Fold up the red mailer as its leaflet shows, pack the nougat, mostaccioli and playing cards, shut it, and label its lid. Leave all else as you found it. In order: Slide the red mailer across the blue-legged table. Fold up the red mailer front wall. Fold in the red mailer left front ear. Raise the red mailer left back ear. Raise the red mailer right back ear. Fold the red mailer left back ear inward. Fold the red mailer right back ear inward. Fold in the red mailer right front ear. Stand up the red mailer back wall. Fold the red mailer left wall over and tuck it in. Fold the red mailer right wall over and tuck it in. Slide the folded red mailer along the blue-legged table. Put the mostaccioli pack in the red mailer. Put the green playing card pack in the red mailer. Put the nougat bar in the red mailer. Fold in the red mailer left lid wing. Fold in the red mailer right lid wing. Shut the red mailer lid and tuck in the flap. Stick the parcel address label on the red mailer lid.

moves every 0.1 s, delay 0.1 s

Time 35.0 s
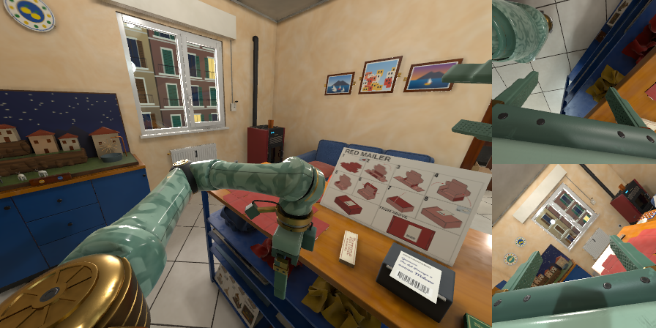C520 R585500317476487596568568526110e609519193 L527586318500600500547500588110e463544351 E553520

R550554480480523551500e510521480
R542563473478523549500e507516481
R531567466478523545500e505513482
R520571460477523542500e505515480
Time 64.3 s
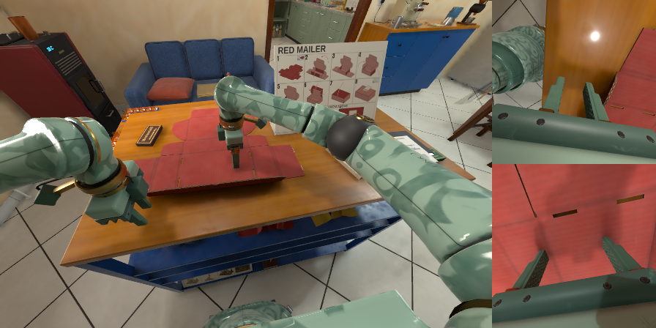C548 R494603351500600500516500401089e557553317 L443593294500600500484500599032e379546261 E489549

hold
hold
L496501514500501500512
L492502525499502500529e505506506
L491502525
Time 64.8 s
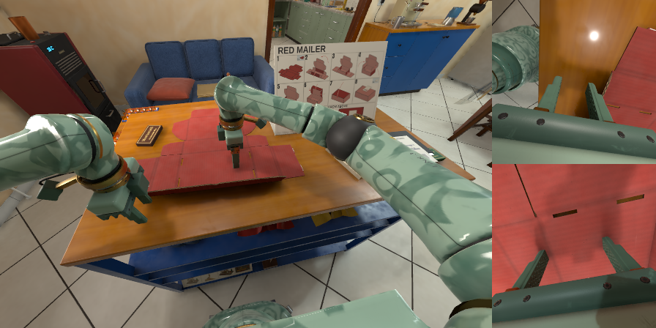C548 R494603351500600500516500401089e557553317 L442593298500600500486500599055e380546262 E489549

L492501522500500501516
L496501519
L501501518500500500517
L506501518
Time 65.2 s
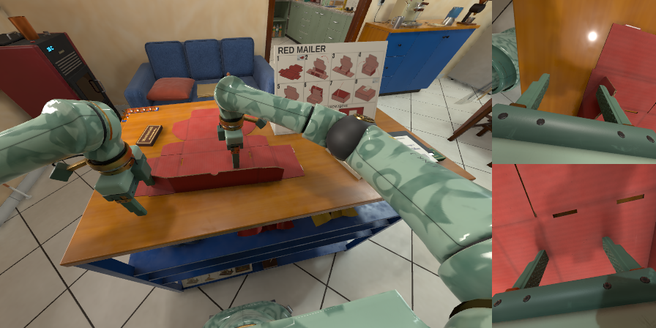C548 R494603351500600500516500401089e557553317 L440593307499600499486500599090e382547265 E489549

L512501518500500500506
L518501517
L522501515
L525501512
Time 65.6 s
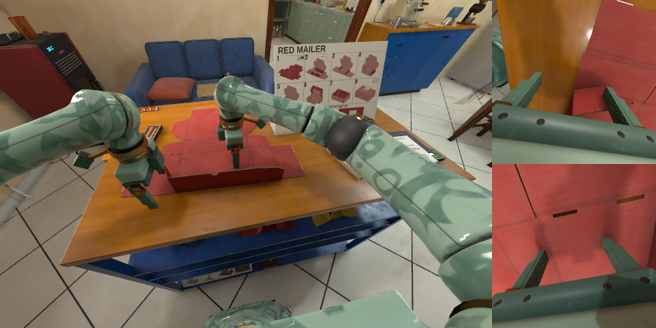C548 R494603351500600500516500401089e557553317 L447593314499600499486501599099e387547271 E489549

L526501510501500500478
L527501508
L526501507500500499468e520503515
L523501505
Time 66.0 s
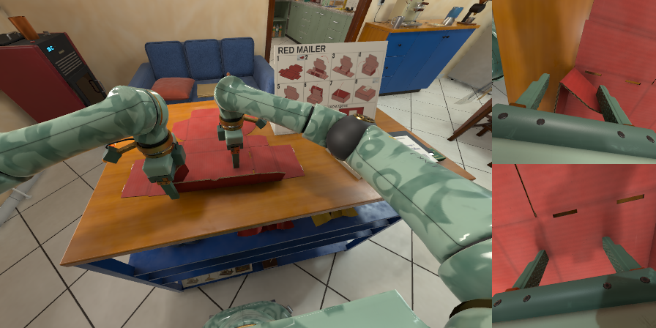C548 R494603351500600500516500401089e557553317 L458593317499600500486500599063e396547279 E489549

L519502502500500500477
L514501500500500500500
L510501499500500499490
L506501502500500499473
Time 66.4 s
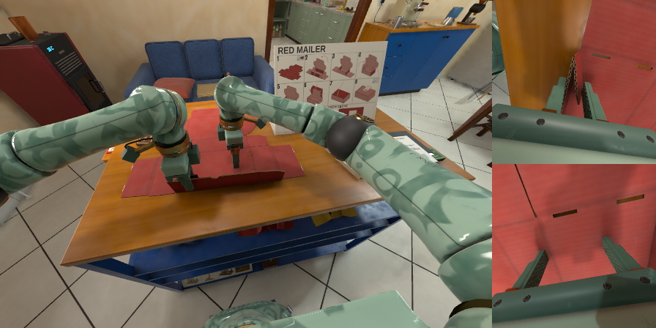C548 R494603351500600500516500401089e557553317 L466593317499600500486500599017e402547284 E489549

L503501504
L503500501
L503500500498501499509
hold
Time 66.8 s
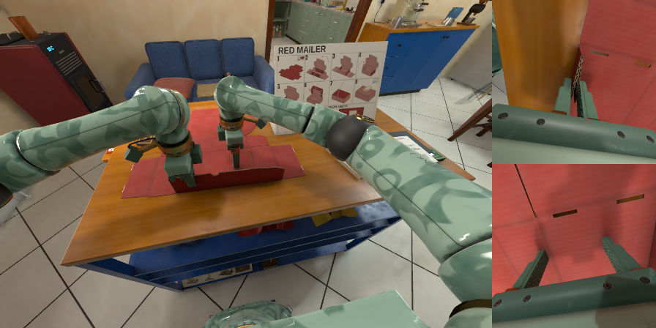C548 R494603351500600500517500401089e557553317 L467593318499600501485499599012e403547284 E489549

hold
L499501502499500500497
hold
hold
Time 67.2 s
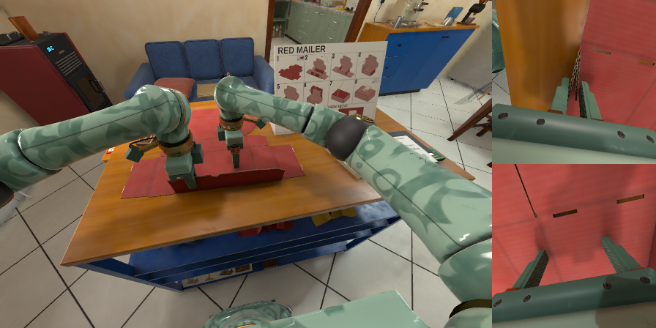C548 R494603351500600500517500401089e557553317 L467593318499600500486500599018e404547285 E489549

L499500502500500500526
L498497501
L496493500500500500528
L492485502
